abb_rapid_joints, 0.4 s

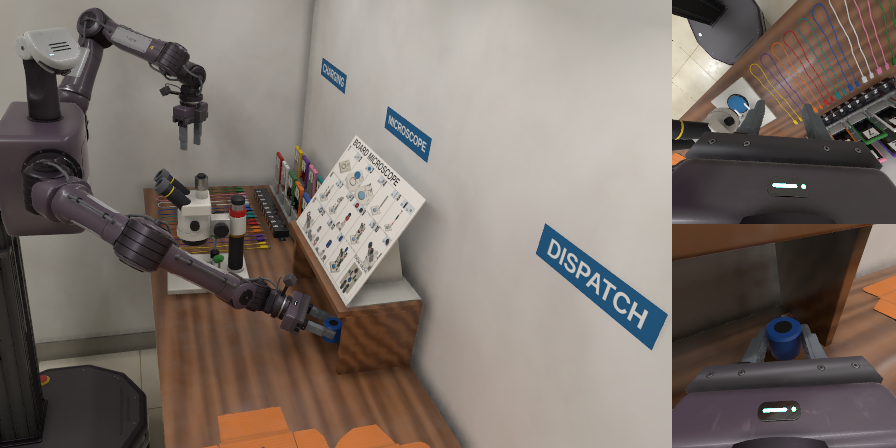R joints 87 53 -129 83 10 -52 -63, 700 -425 70, 87 -41 -28, -43 -90 0, 46. L joints 162 33 -136 112 -74 52 109, 417 200 327, -1 0 -100, 67 74 0, 54. Torso joints 655. Base. Camera 256 -1502 942, 33 83 -45, 94 -31 11
T_ROB_R: MoveAbsJ [87.4,53.4,-128.9,83.0,9.8,-52.1,-62.9], vmax, fine, tool0;
T_ROB_R: g_MoveTo 46.3;
T_ROB_L: MoveAbsJ [161.6,32.9,-136.5,111.6,-73.9,52.1,109.0], vmax, fine, tool0;
T_ROB_L: g_MoveTo 54.0;
Set_torso [655.2];
Set_base [0.0,0.0,0.0];

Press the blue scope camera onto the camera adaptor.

T_ROB_R: MoveAbsJ [88.3,68.7,-123.5,102.9,19.9,-43.6,-85.6], vmax, fine, tool0;
T_ROB_R: g_MoveTo 32.0;
